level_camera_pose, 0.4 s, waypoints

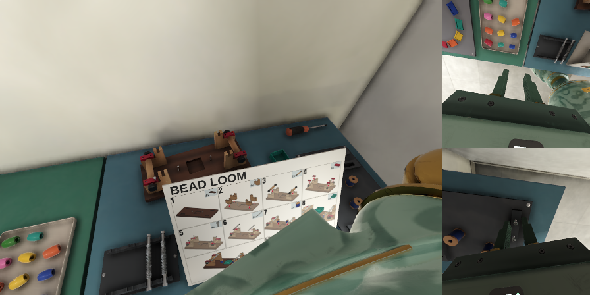R 534 580 218, 0 100 0, 55 0 -83, 24. L -422 299 25, 3 100 -6, 98 -2 18, 32. Base. Head -31 50. Camera 609, 0 77 64, 100 0 0
R633645304500600500555500417024 L394575256503600494598498518032 B500500500 E500500

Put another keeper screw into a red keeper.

R633646305500600500555500417024
